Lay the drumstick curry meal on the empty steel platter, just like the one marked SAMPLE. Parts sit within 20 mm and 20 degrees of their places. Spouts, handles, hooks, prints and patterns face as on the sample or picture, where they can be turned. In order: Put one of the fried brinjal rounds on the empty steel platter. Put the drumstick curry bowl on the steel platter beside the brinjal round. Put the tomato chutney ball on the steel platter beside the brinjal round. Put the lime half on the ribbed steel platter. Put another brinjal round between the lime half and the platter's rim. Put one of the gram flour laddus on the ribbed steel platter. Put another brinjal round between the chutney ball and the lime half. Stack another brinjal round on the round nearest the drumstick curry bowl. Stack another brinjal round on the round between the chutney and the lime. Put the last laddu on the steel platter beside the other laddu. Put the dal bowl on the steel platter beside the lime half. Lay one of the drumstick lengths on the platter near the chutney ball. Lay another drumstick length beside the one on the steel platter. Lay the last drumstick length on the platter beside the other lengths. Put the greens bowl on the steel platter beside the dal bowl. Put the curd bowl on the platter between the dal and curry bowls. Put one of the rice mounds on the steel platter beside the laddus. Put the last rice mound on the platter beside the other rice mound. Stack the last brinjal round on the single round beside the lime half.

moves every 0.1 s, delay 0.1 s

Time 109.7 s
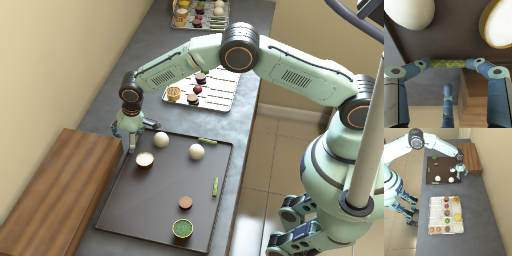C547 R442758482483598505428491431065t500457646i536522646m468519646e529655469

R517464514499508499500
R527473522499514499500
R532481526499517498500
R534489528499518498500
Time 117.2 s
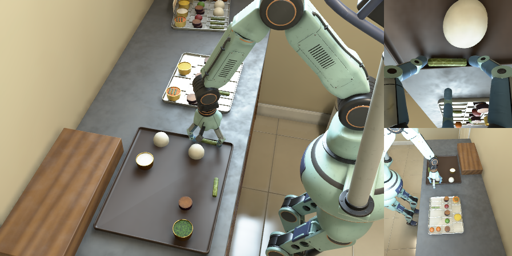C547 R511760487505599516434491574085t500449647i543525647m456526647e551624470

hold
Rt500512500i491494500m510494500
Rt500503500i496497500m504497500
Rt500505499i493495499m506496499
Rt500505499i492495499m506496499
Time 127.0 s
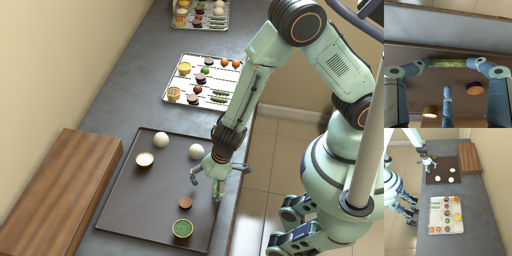C547 R509760434480598503440490421069t500456646i537523646m465520646e555620447

Rt500506500
Ri495494499m502499500
hold
R500496500
R500490500
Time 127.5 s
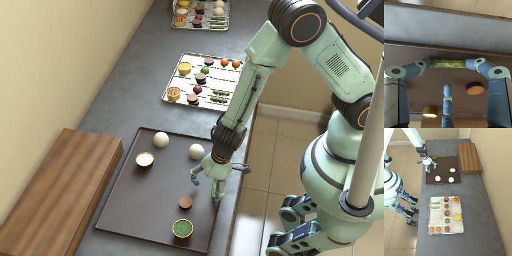C547 R509760434480598503440490421066t500457647i536523646m468519646e556619447

R501481505
R502472513500501500500
R503472522499506499500
R504482532499512498500
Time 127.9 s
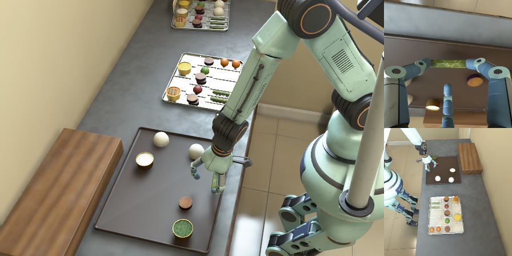C547 R510751438480598503439490422065t500457647i536523646m468519646e564613451

R504491536499516498500
R504496535499518498500
R503498534499518498500i496493499
R503498534499518499500
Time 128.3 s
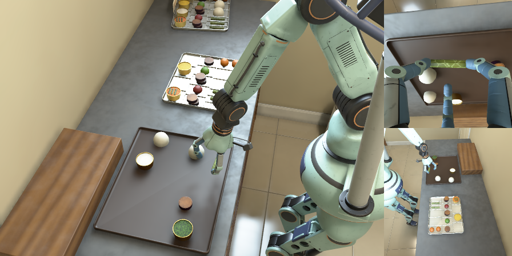C547 R512747453484599505421490439065t500457647i536523646m468519646e567611458

R504499533500518499500
R504500533500518498500
R503500534500518498500
R504500534501518499500
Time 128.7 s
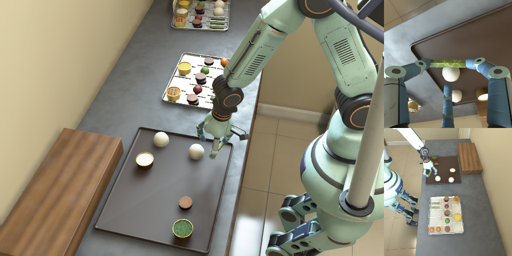C547 R513747468488599508407491463065t500457647i537522646m468519646e568611463

R504500533501518499500
R503499532501518499500
R503499533501518499500
R504500533501518499500
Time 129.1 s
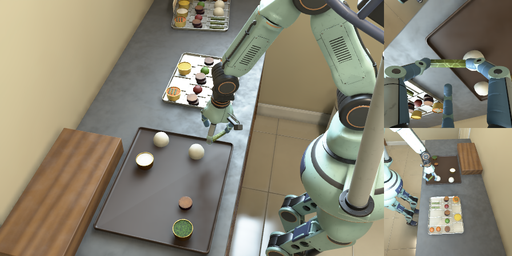C547 R515746483492599511401493490065t500457647i537522646m468519646e567612468

R504500533501518500500
R503500533502518500500
R504500533502518500500
R504500534502518500500
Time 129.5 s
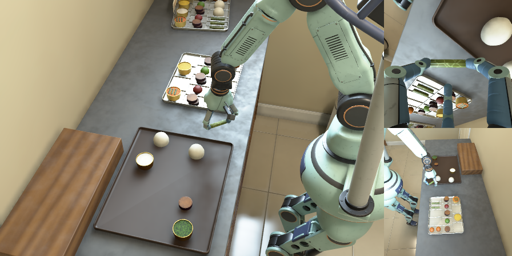C547 R517746496495599514401493514065t500457647i537522646m468519646e567613472

R504500534502518500500
R503501533502518500500
R503501533502518500500
R503501533503517500500
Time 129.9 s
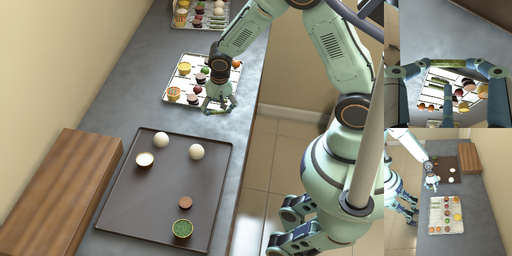C547 R519747511499599516409493541065t500457647i537522646m468519646e566615478

R504503533503517500500
R504506534503518501500
R504510531503515501500
R503514525502510500500
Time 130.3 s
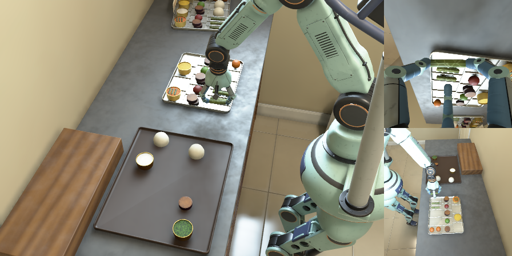C547 R520748526504598519423491563065t500457647i537522646m468519646e564619485

R501512515501505500500
R500506506
R500501501
hold
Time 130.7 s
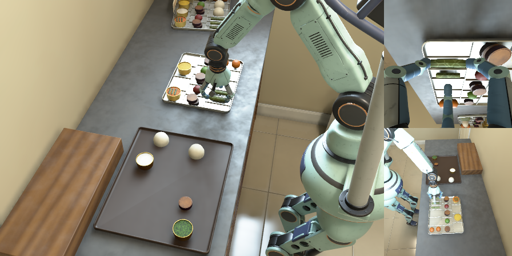C547 R521753534505598520430489570065t500457647i537522646m468519646e561623490

hold
R499501498
R498503497
R498510496
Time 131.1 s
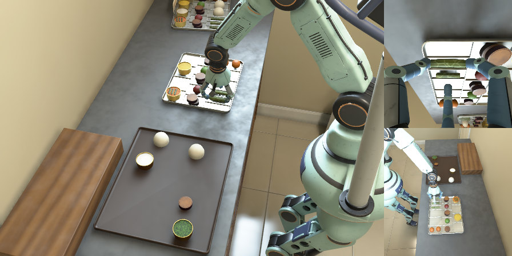C547 R521753533505598520430489570065t500457647i537522646m468519646e561623489

R499517496
R499517498
R500514499
R500509500
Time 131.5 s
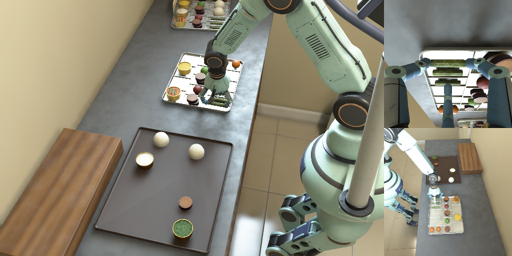C547 R520759532505598520430489570065t500457647i537522646m468519646e557627491

R500505500
hold
hold
Rt500502500i498497500
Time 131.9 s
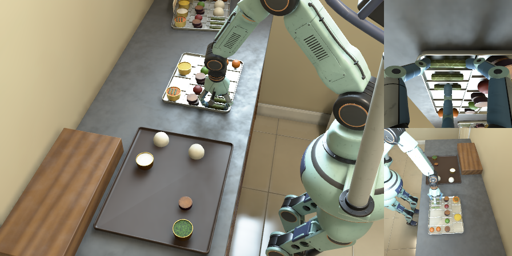C547 R520761532505598520429489570065t500457647i536522646m468519646e557627491

Rt500499500i500499500
Rt500498500i502501500m498501500
Rt500496500i504502500m496502500
hold
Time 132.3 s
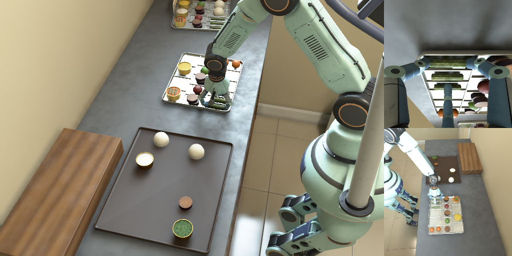C547 R520761532505598520429489570068t500456646i537523646m467519646e557627492

Rt500497500
Rt500497500i503501500
Rt500497500i503501500
Ri504501500
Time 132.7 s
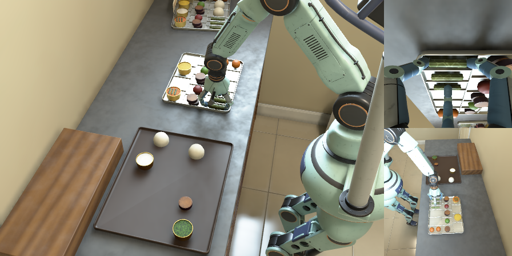C547 R520761532505598520430489570072t500454646i538524646m464520646e557627492

R501501500t500497501i504501501
R501497500t500497501
R500491500t500497501i504501501
R499481496t500501500
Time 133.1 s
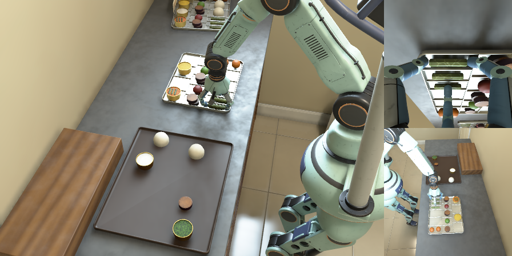C547 R520759532505598520430489570076t500451647i542524647m464520646e558626491

R497471489i499499500m496502501
R494470476500498500500t500502500i498499500
R491479460499495500500
R489490451499493499500t500501500m498501500
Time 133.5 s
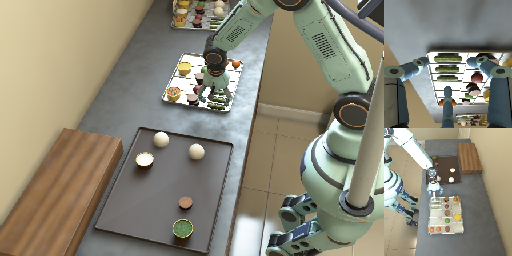C547 R519749524504598520428489568077t500453647i541524647m461522647e562620485

R488496448499493500500m499501500
R488498448498493500500
R489500447498492500500
R488500447498492500500
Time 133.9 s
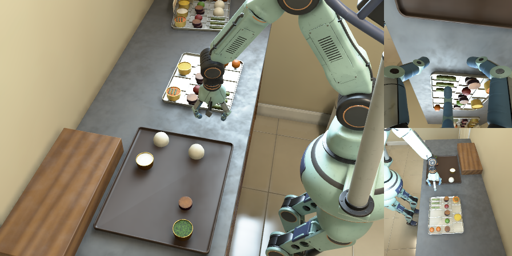C547 R513747501503598519421490560077t500453647i541524647m460523647e562616475

R488500448498492500500
R488501448498492501500
R488501447498492501500
R488500448498493500500
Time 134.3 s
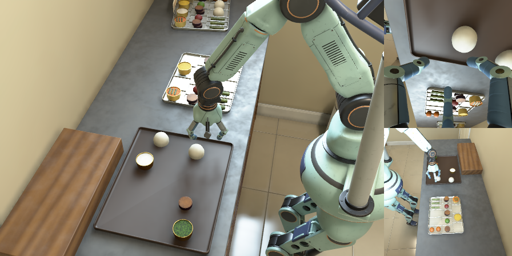C547 R507747475499598518413491549077t500453647i541524647m460523647e560616463

R487500448499493500500
R487500448499492501500
R488500448498492501500
R489501448498492501500
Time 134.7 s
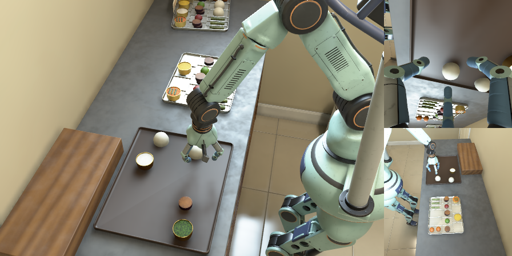C547 R502747451497599516408491539077t500453647i541524647m460523647e557617453

R488501448499492501500
R488500447499492500500
R488500448499492500500
R488501447499492501500
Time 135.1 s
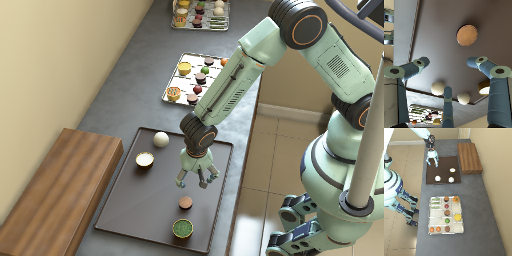C547 R497747431495599515405491529077t500453647i541524647m460523647e555620445

R488501448498492501500
R488501448499493501500
R488503449499493501500
R490507455499494501500
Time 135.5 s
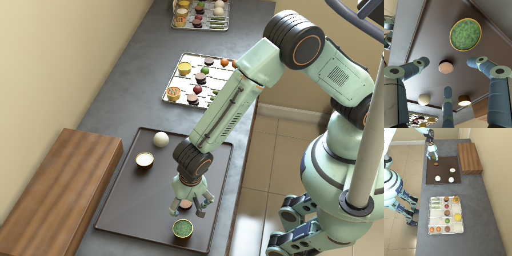C547 R491748405492599514402490516077t500453647i541524647m460523647e551627430

R492510468499496500500
R495509481
R498505492
hold
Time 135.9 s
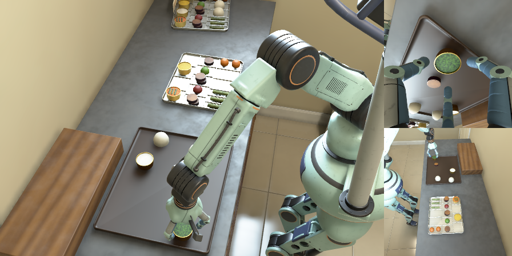C547 R489751395492599513401490513077t500453647i541524647m460523647e549632425

hold
R501508500500500501500t500505500i496497500m504497500
R501516500
R501517499500500501500t500505500i496497500m504497500
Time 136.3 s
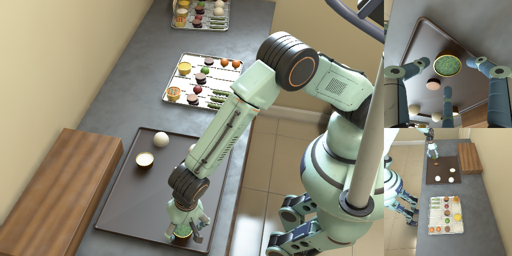C547 R489753395491599513401489513073t500456647i539522647m462522647e548633424

R500513500t500506500i496498500m505498500
R500508500t500506500i495498500m505498500
R500504500t500506500i495498500m505498500
R500501500t500506500i495497500m505497500
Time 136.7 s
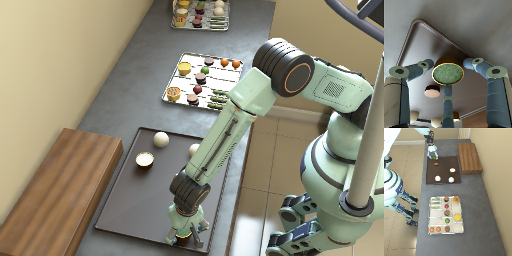C547 R489759395490599513402488513059t500464647i533519647m468519647e546636423

Rt500506500i496497500m505497500
Rt500500499i496497500m500499500
Rt500503499i497498499m503498499
R500499500t500507498i493496498m508495498
R500493500t500511497i490494496m512494496
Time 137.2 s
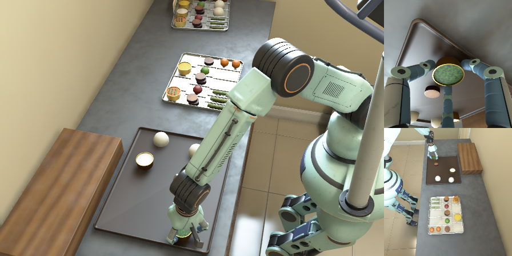C547 R489758395490599513402488513053t500466647i530518647m470518647e546636423

R500485501i490494497
R501475509m510493497
R501469520
R501475537
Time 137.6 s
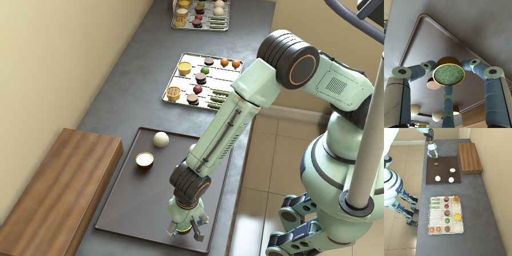C547 R489749399490599512402488513052t500467647i530518647m471517647e550629428

R501486549
R501494554
R501497555
R501499556
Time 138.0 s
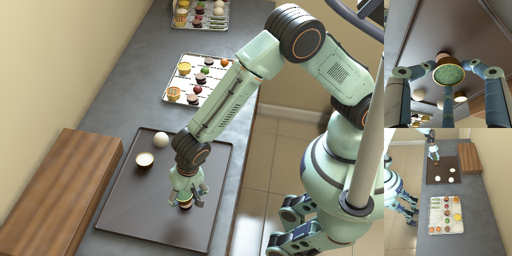C547 R490745422490599512402488513052t500467647i530518647m471517647e553622440

R502500555
R502500555500500499500
R501499556
R501499555
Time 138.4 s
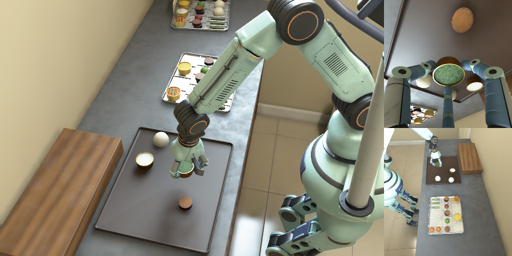C547 R490745447490599512401489513052t500467647i530518647m471517647e555619452

R502500555
R501500555
R501500555
R501500556
